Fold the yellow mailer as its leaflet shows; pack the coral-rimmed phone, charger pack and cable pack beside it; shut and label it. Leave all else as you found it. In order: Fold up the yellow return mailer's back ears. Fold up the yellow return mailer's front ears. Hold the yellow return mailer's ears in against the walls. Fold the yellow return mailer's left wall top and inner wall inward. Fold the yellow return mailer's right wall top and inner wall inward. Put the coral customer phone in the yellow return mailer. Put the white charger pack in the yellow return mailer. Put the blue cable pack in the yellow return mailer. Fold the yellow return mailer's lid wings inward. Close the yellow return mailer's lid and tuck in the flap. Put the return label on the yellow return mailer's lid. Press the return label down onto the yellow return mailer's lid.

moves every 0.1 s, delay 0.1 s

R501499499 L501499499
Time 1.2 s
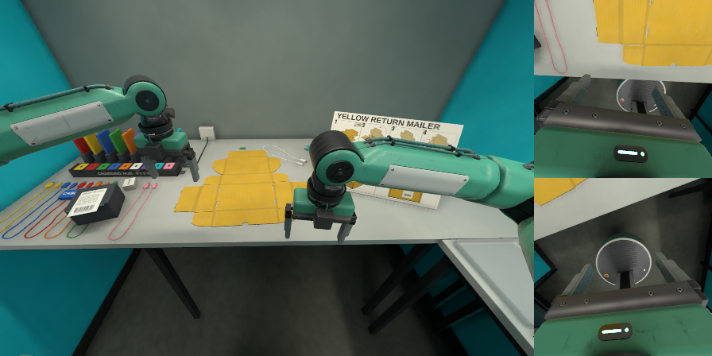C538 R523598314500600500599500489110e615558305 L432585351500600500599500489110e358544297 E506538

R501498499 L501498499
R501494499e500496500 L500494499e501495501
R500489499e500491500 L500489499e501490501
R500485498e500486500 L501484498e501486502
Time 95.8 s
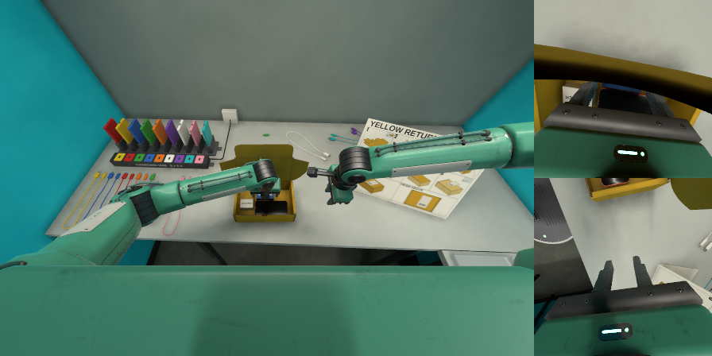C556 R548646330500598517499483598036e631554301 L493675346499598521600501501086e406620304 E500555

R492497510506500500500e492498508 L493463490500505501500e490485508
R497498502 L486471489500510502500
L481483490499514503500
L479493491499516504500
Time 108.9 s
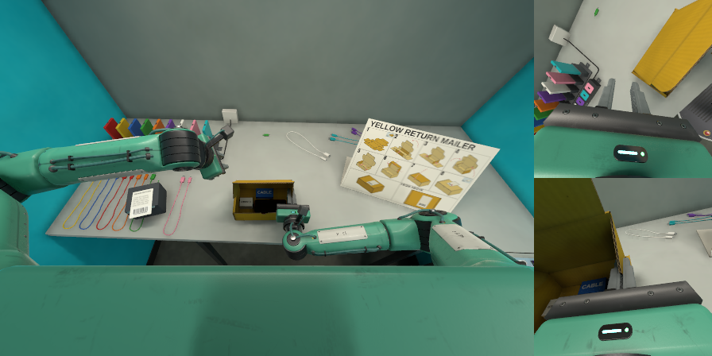C556 R519657343502515599600503497002e607624288 L462618343517584552538543418028e362578298 E500555

L527495488491510512500
L529498487492510512500
L529501486492511511500
L528507487492510510500e539494525
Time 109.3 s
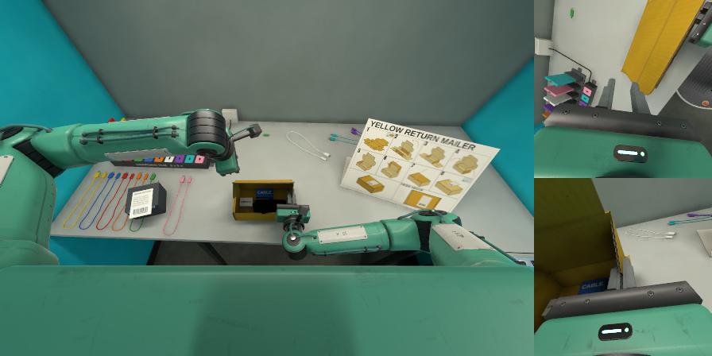C556 R519657343502515599600503497002e607624288 L473616339508592539517537409028e377574312 E500555

L525514488493508509500e535500520
L514523493497504506500e521511509
L505531497499502502500e507516500
L500534499
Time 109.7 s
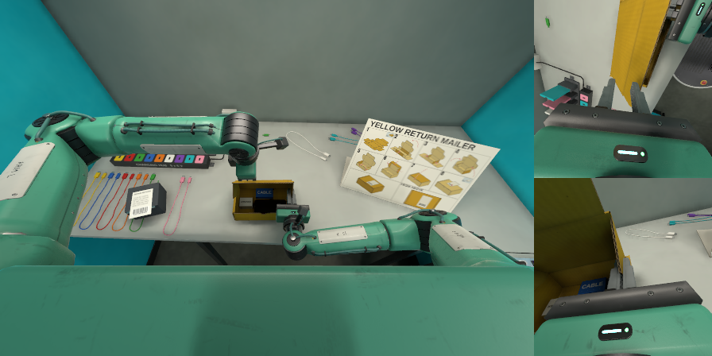C556 R519657342502515599600503497002e606624288 L482623335499596529502529404028e391575320 E500555

L499533500
L499532504
L498530509
L499528511
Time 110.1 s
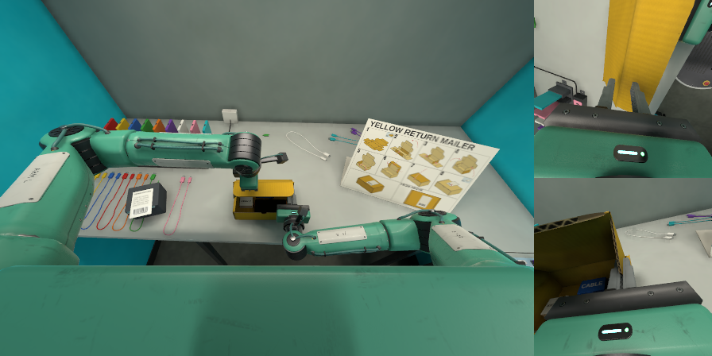C556 R519658343503514599600503497002e607624288 L483636335500596528501528404028e391582319 E500555

L499524509
L499515505
L498507502501499500500
R499498498500499501500
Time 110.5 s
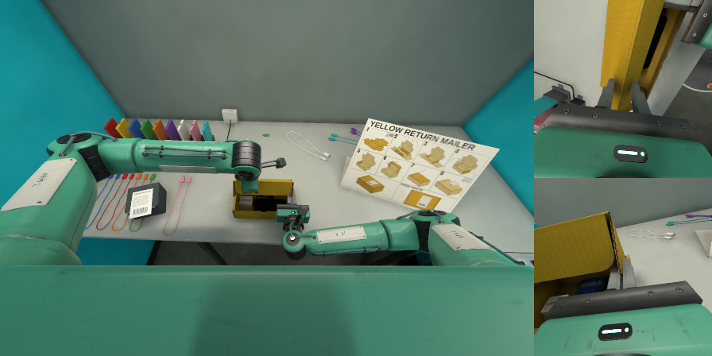C556 R519658343503514599600502496002e606624288 L483644339500596529501529404029e391585318 E500555

hold
L499503500500499500490
L499503500500499500490
L499504498499500500490
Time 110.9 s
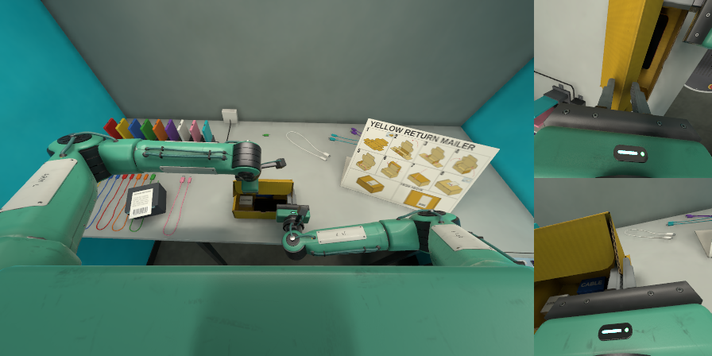C556 R519658343503514599600502496002e606624288 L482644339499595530501530405022e391586318 E500555

hold
L499504497
hold
hold
R499498500499500501520
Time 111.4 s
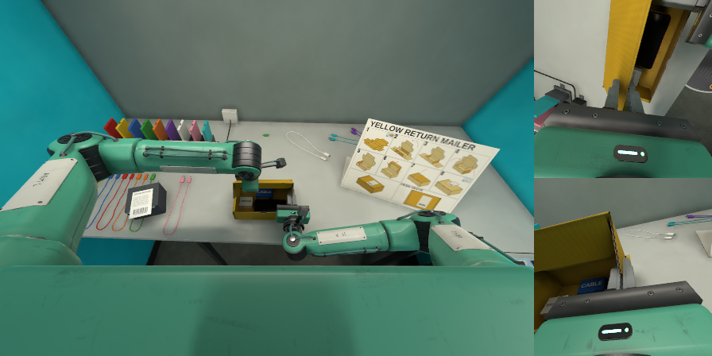C556 R519658342503513599600503497002e606624288 L482644339499595530501530405014e391585318 E500555

hold
hold
hold
R500499496
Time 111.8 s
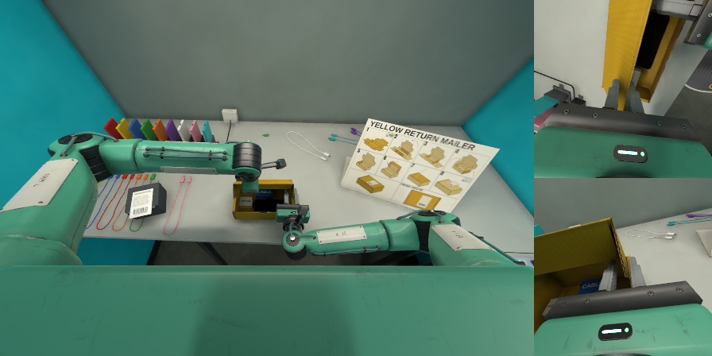C556 R519657343503514599600504497022e606624288 L483644339499595530501530405014e391586318 E500555

R500497484
R500495471 L499502499500499499500
R503493465498499501500e507503490 L499505496504499499500
R507490467495498502500e513497491 L499508493508499500500
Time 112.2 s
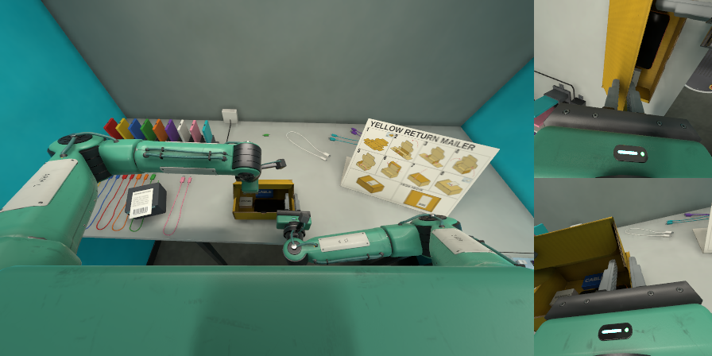C556 R519656334502515599600504497022e607626285 L483644339500595531501531405014e391586318 E500555

R514488479490497504500e523488493 L499511491511500500500
R519487492487497506500e531479494 L499513491514500500500
R519487500486496507500e533473495 L499515491515499500500
R516488501485496508500e532471496 L499515491515499500500
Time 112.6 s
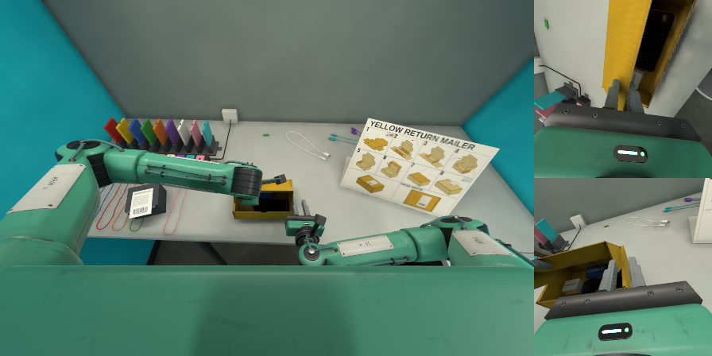C556 R525651327496530595599511501022e617621282 L482649336499587548501548413014e392590317 E500555

R511489502485496508500e526472499 L499515492515500500500
R504490503485496507500 L499515492515500500500
R496492506485496507500 L499515493515500499500
R490493508485496507500 L499516493515500499500
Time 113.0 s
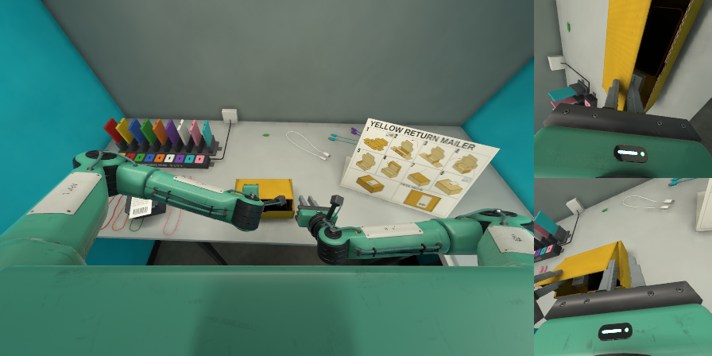C556 R529647329486550585597522503022e628609281 L482655332499574568500568426014e394597315 E500555

R484495510485495507500 L499515494515500500500e510515496
R481496511485495507500 L499514495513500500500
R479496511485496507500 L499509496508499500500
R478497510486496507500e492489519
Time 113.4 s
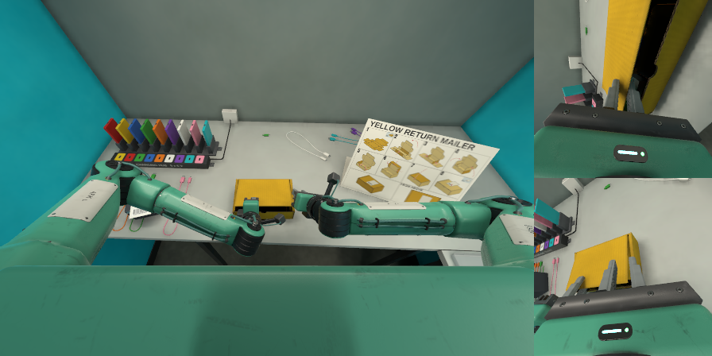C556 R522645333474566571594533503022e629603286 L482661330499558582500582442014e399604313 E500555

R478502509488496507500e491492517
R480509507490497505500
R484514503494499503500 L499499499499500499500
R489517499
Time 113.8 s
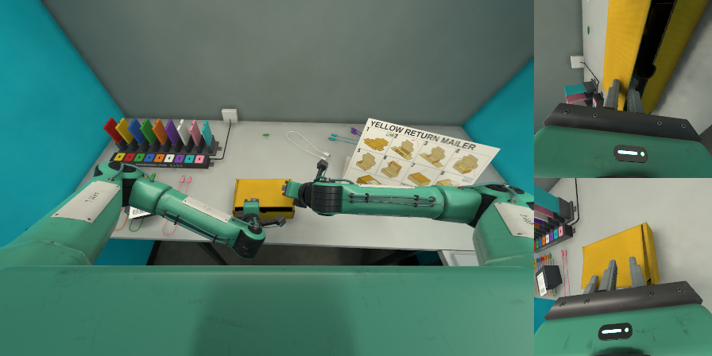C556 R513647337465574557591542501022e625600293 L482661330498557582501582443014e400605312 E500555

R491518498
R492516499
R496509499
hold
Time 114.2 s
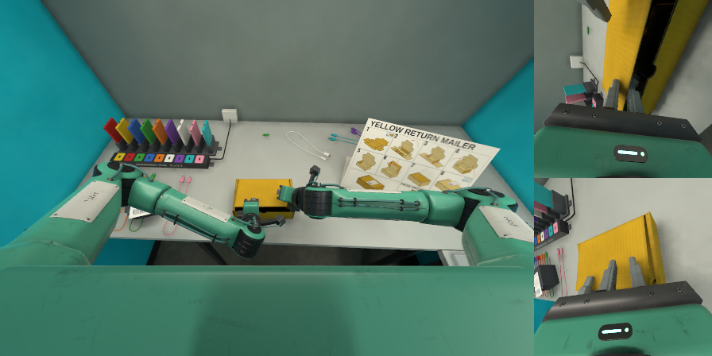C556 R510654337465574557591542501022e621605293 L482661330499557582501582443014e399605312 E500555

hold
L499500499500500500514
hold
R499500499
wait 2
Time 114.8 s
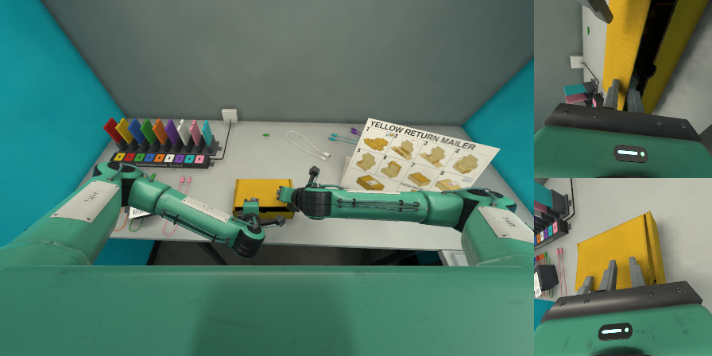C556 R510654337465574557591542501022e621606293 L482661330499557582501582443026e399605312 E500555

hold
L500498497
L500491487
L498483479
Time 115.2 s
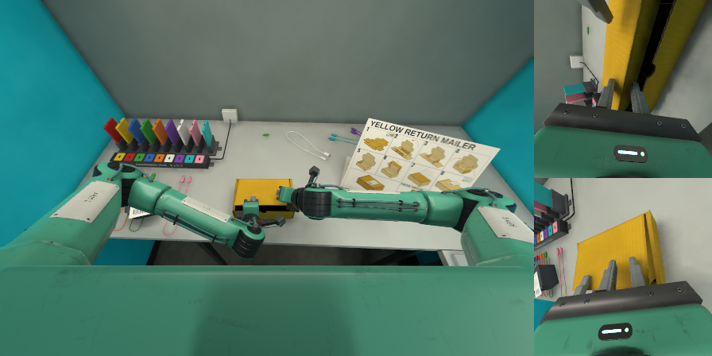C556 R510654337465574557591542501022e621606293 L482660329499557582501582443028e399605312 E500555

L489479484e492493500
L478480496501498500500e480485500
L466484515502497500500e467477497
R499501499 L459488528502497500500e459472492
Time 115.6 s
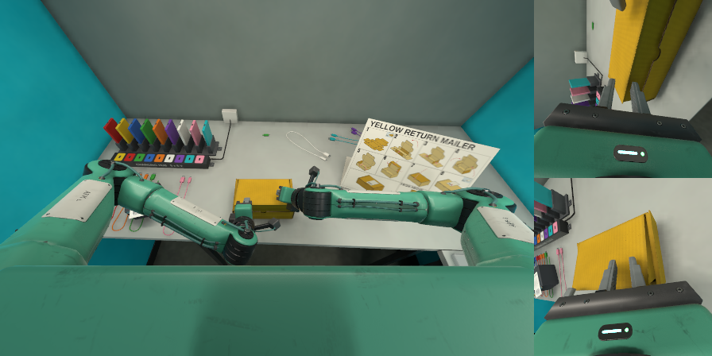C556 R509655337465574557591542501022e620606293 L476652325498557582502582443028e395603312 E500555

R499506499 L455489532502496501500e456471488
R500511499 L453490529503496501500e457472484
R500514499 L450492519503496500500e456474478
R500514499500499500500 L447493507503496500500e456477472
